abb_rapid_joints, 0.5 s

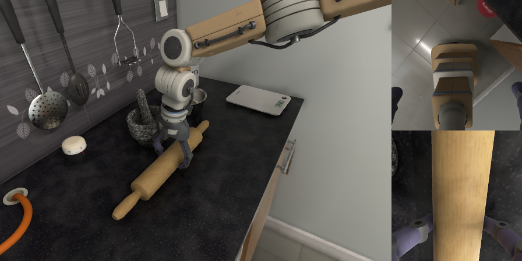R joints 79 8 121 33 55 16 84, 506 -460 932, 10 -10 -99, -70 70 -14, 48, tips 0 -31 146, 0 33 146. L joints 125 -14 -93 89 -79 34 -74, 283 -32 1226, 0 0 -100, 0 -100 0, 126, tips 0 75 146, 0 -74 147. Torso joints 670. Camera 565 38 1381, -21 -79 -58, -96 26 -1
T_ROB_R: MoveAbsJ [78.5,7.7,121.0,33.2,54.6,16.5,84.4], vmax, fine, tool0;
T_ROB_R: g_MoveTo 47.5;
T_ROB_R: Set_thumb [0.0,-31.1,145.7];
T_ROB_R: Set_index [0.0,33.0,146.3];
T_ROB_L: MoveAbsJ [124.8,-14.3,-92.7,88.6,-78.6,33.6,-74.4], vmax, fine, tool0;
T_ROB_L: g_MoveTo 126.1;
T_ROB_L: Set_thumb [0.0,74.6,146.0];
T_ROB_L: Set_index [0.0,-74.1,146.5];
Set_torso [669.5];

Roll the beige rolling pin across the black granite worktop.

T_ROB_R: MoveAbsJ [77.5,9.0,122.5,30.2,53.7,18.0,84.8], vmax, fine, tool0;
T_ROB_R: g_MoveTo 32.6;
T_ROB_R: Set_thumb [0.0,-4.5,136.7];
T_ROB_R: Set_index [0.0,-5.5,131.3];
T_ROB_L: MoveAbsJ [124.7,-14.3,-92.8,88.5,-78.6,33.6,-74.5], vmax, fine, tool0;
